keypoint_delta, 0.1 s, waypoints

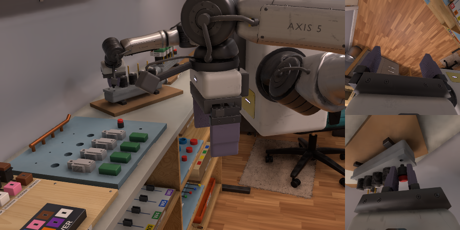R -276 447 1542, -15 89 43, -94 0 -33, 22. L 52 237 518, 0 100 0, -16 0 99, 94. Base. Camera 1476, -2 37 93, 100 5 0

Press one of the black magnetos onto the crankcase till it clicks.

R500506499479501493521501508 B500500500
